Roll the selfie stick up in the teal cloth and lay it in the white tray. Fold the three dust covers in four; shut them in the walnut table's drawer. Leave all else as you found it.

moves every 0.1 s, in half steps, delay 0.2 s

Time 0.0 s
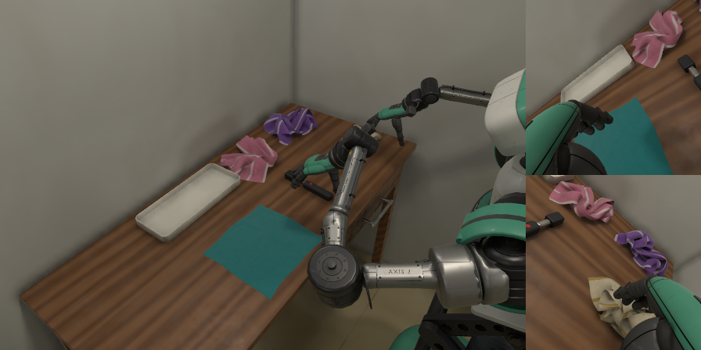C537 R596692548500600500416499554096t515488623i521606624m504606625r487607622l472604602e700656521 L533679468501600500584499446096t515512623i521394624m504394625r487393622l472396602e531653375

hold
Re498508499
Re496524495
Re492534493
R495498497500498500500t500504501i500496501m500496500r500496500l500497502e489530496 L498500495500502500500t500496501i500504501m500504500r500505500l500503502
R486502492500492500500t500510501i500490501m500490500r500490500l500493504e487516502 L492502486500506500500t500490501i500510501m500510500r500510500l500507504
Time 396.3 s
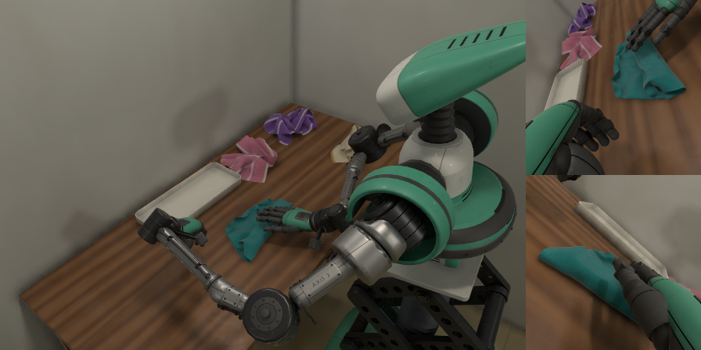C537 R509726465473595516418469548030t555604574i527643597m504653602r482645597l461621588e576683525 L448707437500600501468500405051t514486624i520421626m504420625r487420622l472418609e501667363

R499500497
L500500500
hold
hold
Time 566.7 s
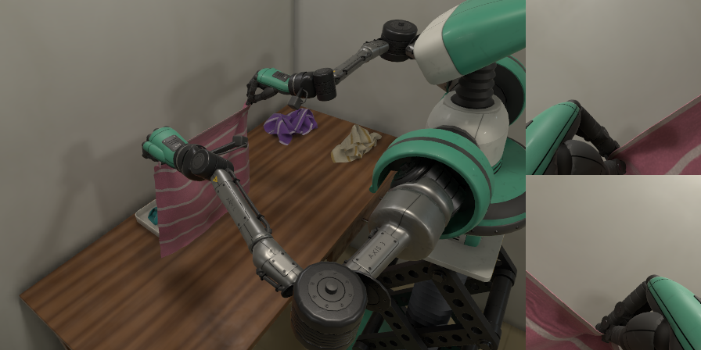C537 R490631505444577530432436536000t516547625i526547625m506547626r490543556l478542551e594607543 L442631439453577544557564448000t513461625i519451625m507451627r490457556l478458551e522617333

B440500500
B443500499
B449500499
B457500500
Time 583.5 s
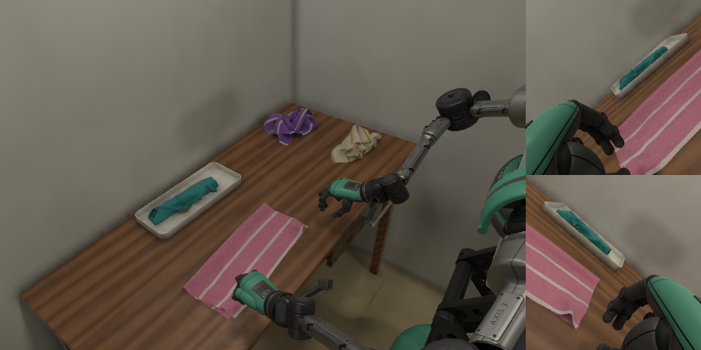C537 R543704473472594519421466552023t515528624i524566625m506565625r490540566l478539560e632646512 L489705400472591531560542432022t515472624i524434625m506434626r490460566l479461560e558626311

B500501500
B503507500
B510519500
B517532500
B523543500
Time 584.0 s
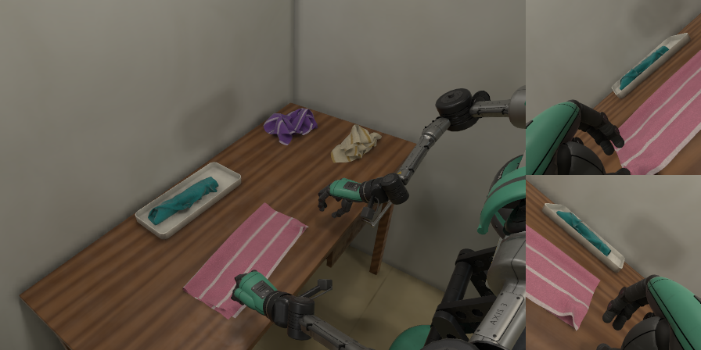C537 R541704472471594519422465552023t515528624i524566625m506565625r490540566l478539560e631646512 L487705400472591531560542432022t515472624i524434625m506434626r490460566l479461560e557627311

B526549500
B526551500
B525548500
B521541500
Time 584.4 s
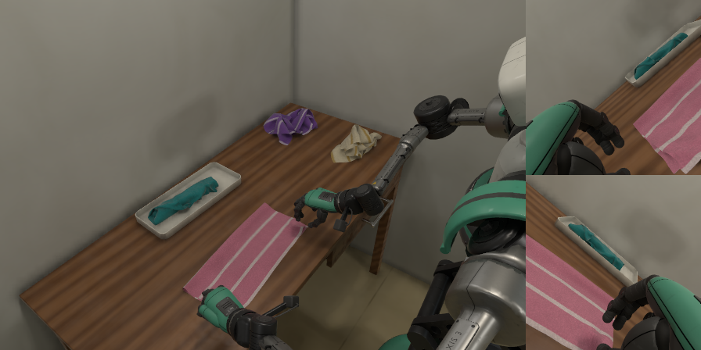C537 R521704461472594519421466552023t515528624i524566625m506565625r490540566l478539560e614646502 L467706389472591531561542432022t515472624i524434625m506434626r490460566l479461560e540627301

B516530500
B509518500
hold
hold
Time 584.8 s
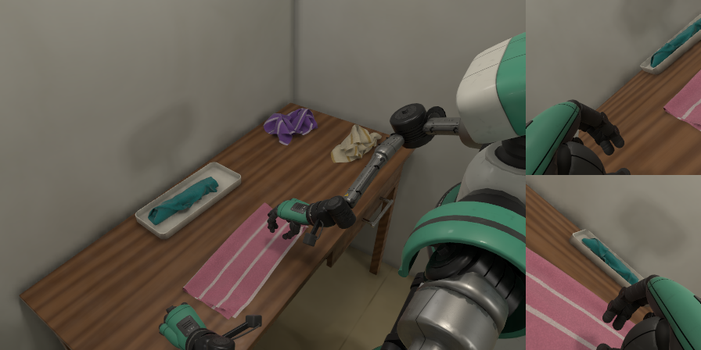C537 R505705452472594519421466552023t515528624i524566625m506565625r490540566l478539560e596646492 L451706379472591532561542432022t515472624i524434625m506434626r490460566l479461560e522627291

hold
hold
hold
hold
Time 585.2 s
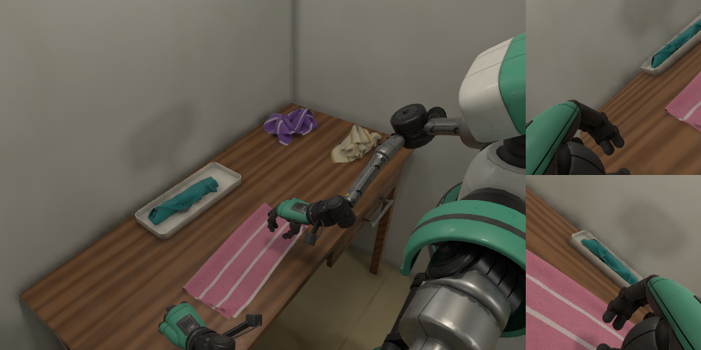C537 R506704453471594519422466552023t515528624i524566625m506565625r490540566l478539560e595646492 L452705380472591531560542432022t515472624i524434625m506434626r490460566l479461560e521627291

hold
hold
hold
hold
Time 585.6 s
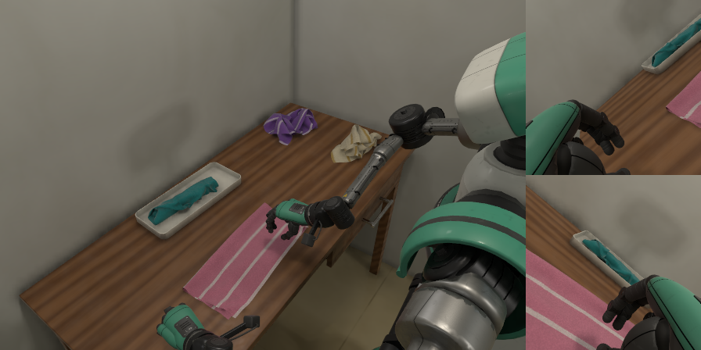C537 R505704452472594519421466552023t515528624i524566625m506565625r490540566l478539560e595646491 L451705379472591531561542432022t515472624i524434625m506434626r490460566l479461560e521627290

R516500509t500495500i500505500m500505500
R535500520t500490500i500510500m500511500
R555502533t500487500i500513500m500513500
R568502543501500503500e562486537
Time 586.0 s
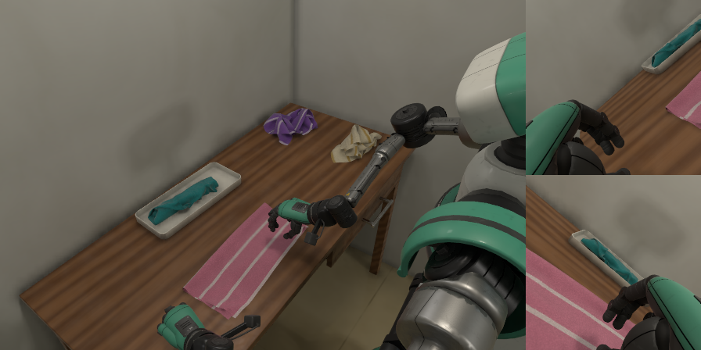C537 R507704454471594519421466552028t515526624i524568625m506568625r490540566l478539560e596646492 L451705379472591531561542432022t515472624i524434625m506434626r490460566l479461560e521627290

R576502548e572480538
R580500550e582480534
R581502548e586478530
R581502548502500501500e589476525
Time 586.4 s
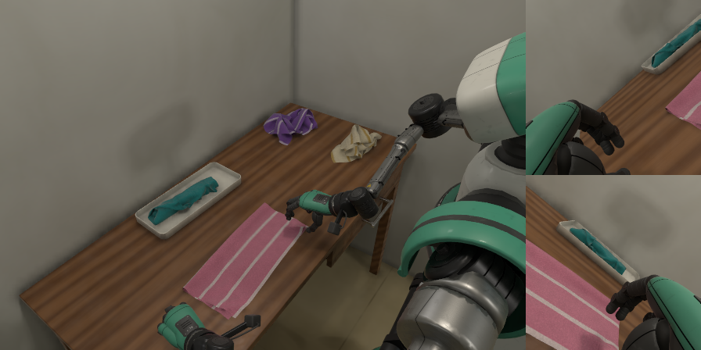C537 R522704463470593519422464551050t515515624i524579625m506579625r490540566l478539560e610643500 L451705380472591531560542432022t515472624i524434625m506434626r490460566l479461560e521627290

R582502551e592472520
R583502549
R581502548
R582504546501500503500
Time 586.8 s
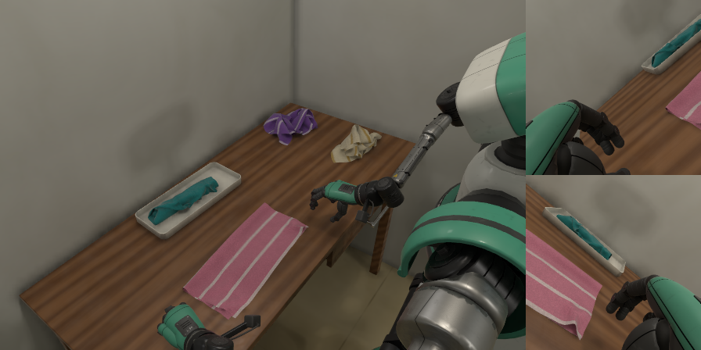C537 R540705473469593520422463551050t515514624i524579625m506579625r490540566l478539560e629637505 L451705380472591531560542432022t515472624i524434625m506434626r490460566l479461560e521627290

R583510544
R585514541502502501500
R584518538503504504500
R584522534503504504500
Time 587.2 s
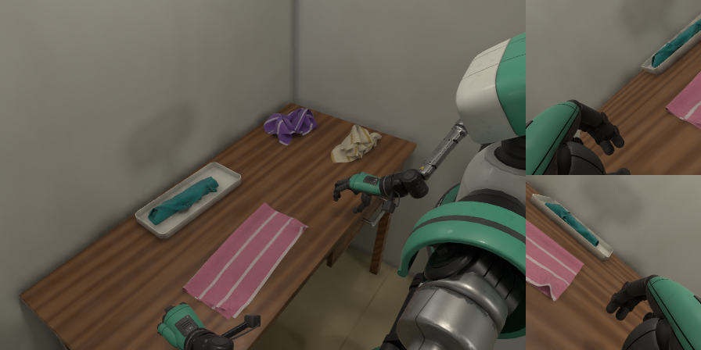C537 R558706483468592521423462551050t515514624i524579625m506579625r490540566l478539560e651630504 L451705380472591531560542432022t515472624i524434625m506434626r490460566l479461560e521627290

R585524532503502504500
R584524534503502504500
R584524534503502504500
R585524532503502504500
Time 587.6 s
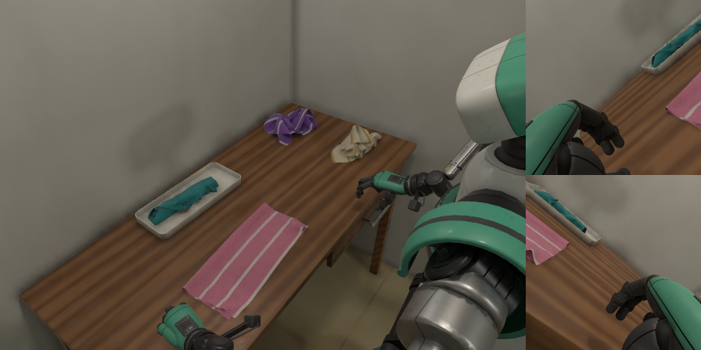C537 R577711491466591523425459552050t515514624i524579625m506579625r490540566l478539560e667623499 L451705380472591531560542432022t515472624i524434625m506434626r490460566l479461560e521627290

R585524532504502505500
R581522532504502505500
R569518528503502504500
R556514522501502503500
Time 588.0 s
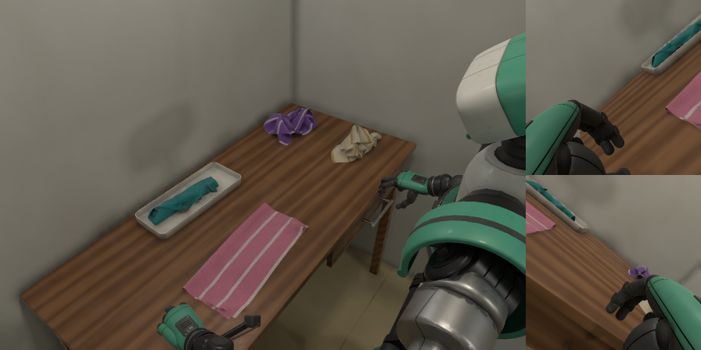C537 R595716498463589526427455552050t515514624i524579625m506579625r490540566l478539560e675616495 L451705380472591531560542432022t515472624i524434625m506434626r490460566l479461560e521627290

R538510514
R517506507
R506502501
hold
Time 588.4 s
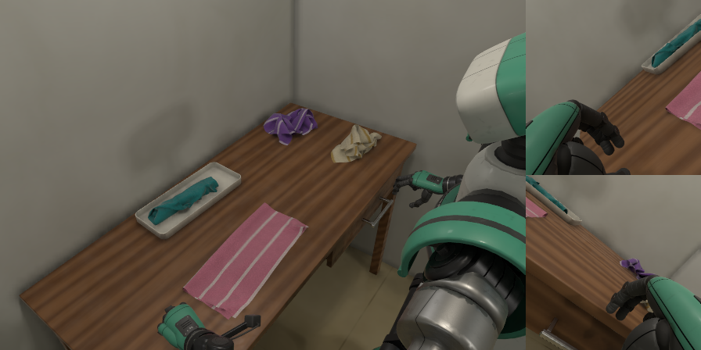C537 R606719502462588527429453552050t515514624i524579625m506579625r490540566l478539560e677614493 L451705380472591531560542432022t515472624i524434625m506434626r490460566l479461560e521627290

hold
hold
B500504500
B500514500
B500527500
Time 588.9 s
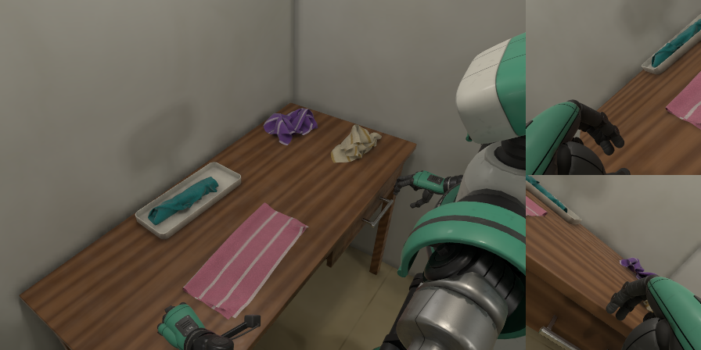C537 R606719502462588527429453552050t515514624i524579625m506579625r490540566l478539560e677614493 L451705379472591531560542432022t515472624i524434625m506434626r490460566l479461560e521627290

B500535500
R493494492 B500536500
B500529500
B500515500
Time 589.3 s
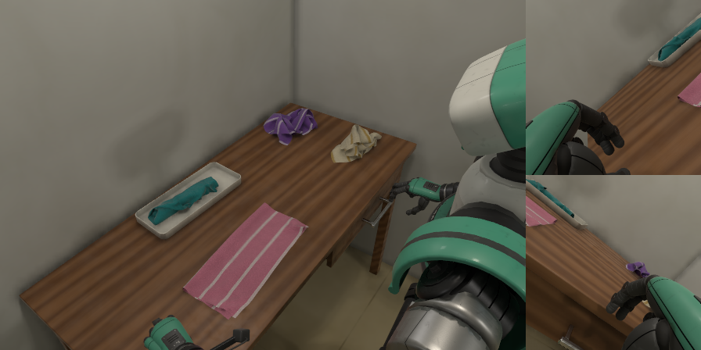C537 R600719492462588527429453552050t515514624i524579625m506579625r490540566l478539560e671614485 L445705370472591531561542432022t515472624i524434625m506434626r490460566l479461560e515627282

hold
R508506511499500502500
hold
hold
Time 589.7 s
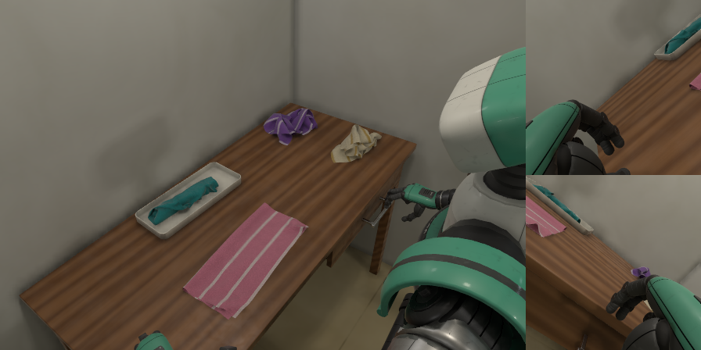C537 R596719487462588528429453552050t515514624i524579625m506579625r490540566l478539560e667614478 L441705364472591531560542432022t515472624i524434625m506434626r490460566l479461560e511627275

hold
hold
hold
hold
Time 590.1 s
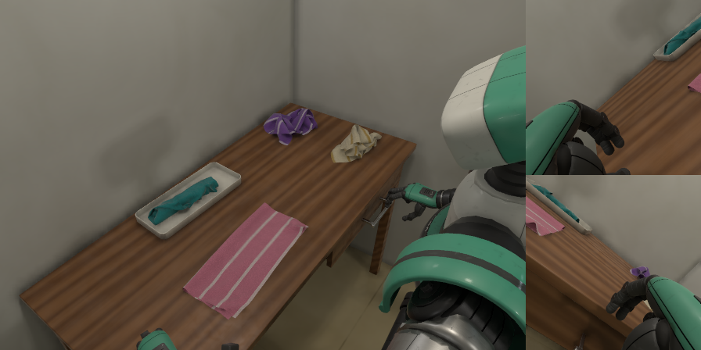C537 R596719487462588528429453552050t515514624i524579625m506579625r490540566l478539560e667614478 L441705365472591531561542432022t515472624i524434625m506434626r490460566l479461560e511627276

hold
R503498504502500501500t500503500i500499500m500499500 L504494514498506499500
R505496507503500504500t500507500i500495500m500495500 L507488525497510498500
R507496508t500506500 L508484530497510498500
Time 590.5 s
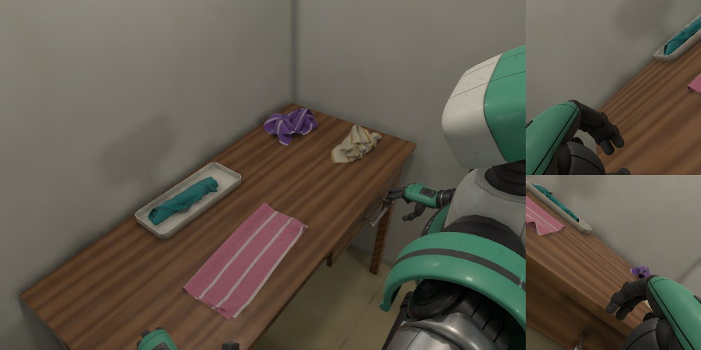C537 R597719487462588528429453552050t515514624i524579625m506579625r490540566l478539560e667614478 L442705365472591531560542432022t515472624i524434625m506434626r490460566l479461560e511627276

R507498508501500503500t500505500i500495500m500495500 L509486528497510498500
R505498507t500500499i500500501m499500500 L510488526497510498500
R506498506502500501500t501507499i500497500m500497500r500500499l501500499 L509488525498510499500
R505496507503500502500t500501500i500498500m500498500r500501500l501500500 L508486527497510501500
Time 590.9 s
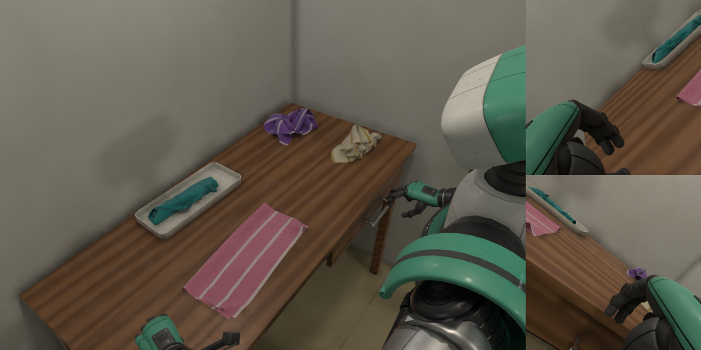C537 R598718489460587529430451552038t515521624i524574625m506574625r490540566l478539560e667613478 L444702371476592531555539426022t515472624i524434625m506434626r490460566l479461560e509625278

R508496511504500505500t500506499i500495499m500496499r500500499 L511486534494512499500
R510496515504500505500t500498501i500499500m500499500r500500501 L511480541495514497500
R514496517504500505500 L511476545495516497500
R516494520505500507500t500497501 L517474555492520498500
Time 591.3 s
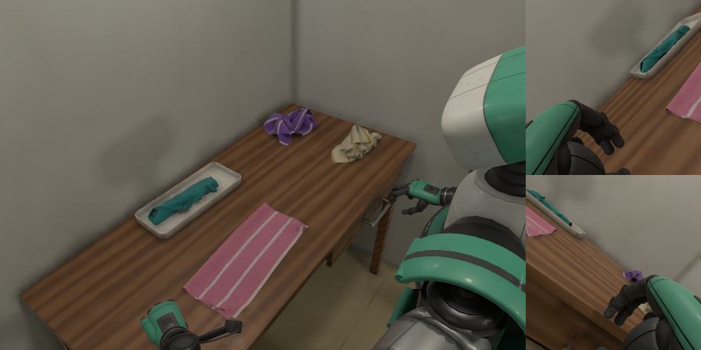C537 R599718492458585531431447550031t515525624i524571625m506571625r490540566l479539559e668613478 L447699380480593530548536420022t515472624i524434625m506434626r490460566l479461560e502618284

R519494527506500510500 L521468565490524497500
R520492530506500510500 L521466569490526497500
R521492528507500508500 L522466572490526497500
R519492527507500508500 L523466573490526497500e477460565
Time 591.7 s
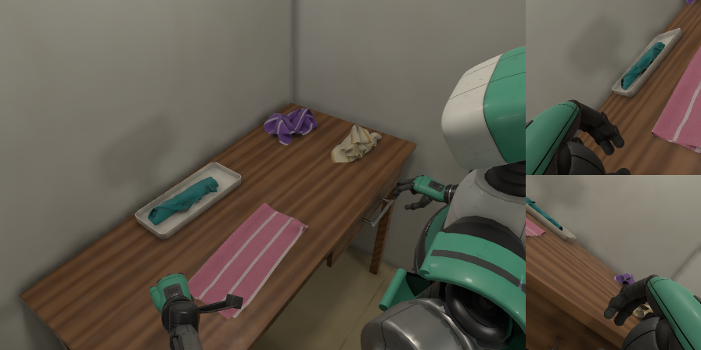C537 R603716497452581535435441548034t515522625i524571625m506572625r490540567l479539560e667613478 L451692393487595527534530411022t515472624i524434625m506434626r490460566l479461560e495606296

R519494524507500508500 L523464573490526497500e480474564
R514494520505500507500 L523466573491526495500e485484556
R512496516503500506500 L523468570491526495500e485496556
R508496511503500504500 L520472562493522496500e489502544
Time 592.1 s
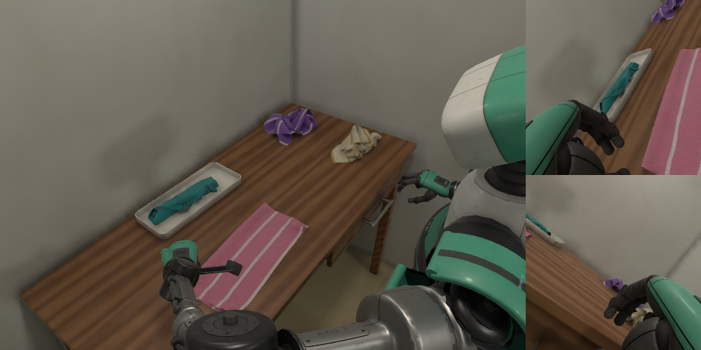C537 R607715502448577538438436545034t515522625i524571625m506572625r490540567l479539560e667614478 L456686406493597523518523405022t515472624i524434625m506434626r490460566l479461560e492600306

R505496507 L515476550495518497500e491506536
R503498504502502501500 L510484531497512498500e495506520
R502498501 L506490515e497506510
L502496505500502500500e499504502
